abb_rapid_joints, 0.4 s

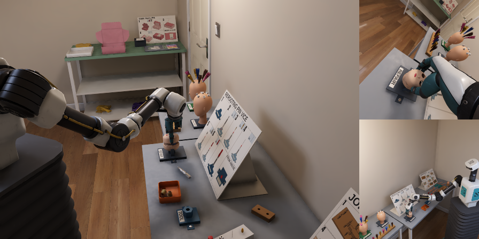R joints 42 8 61 29 -74 -39, 628 -238 92, -2 0 -100, 82 57 -2, 49, tips 15 14 125, 24 78 125, 6 78 125, -10 42 56, -22 42 51. Torso joints 414. Base. Camera -492 -878 778, 80 42 -42, 45 -89 -4
MoveAbsJ [41.6,7.8,60.7,28.6,-74.2,-39.1], vmax, fine, tool0;
g_MoveTo 48.7;
Set_thumb [15.0,14.4,124.7];
Set_index [23.8,77.8,125.3];
Set_middle [5.8,78.3,125.0];
Set_ring [-10.4,42.0,56.0];
Set_little [-22.1,42.4,50.8];
Set_torso [413.6];
Set_base [0.0,0.0,0.0];

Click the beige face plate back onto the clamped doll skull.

MoveAbsJ [41.6,7.6,57.5,28.9,-71.3,-40.7], vmax, fine, tool0;
g_MoveTo 33.9;
Set_thumb [23.1,75.2,93.2];
Set_index [20.5,44.7,115.2];
Set_middle [5.1,46.0,111.9];
Set_ring [-10.6,42.3,55.9];
Set_little [-21.7,42.4,50.7];
Set_base [0.2,0.1,0.0];
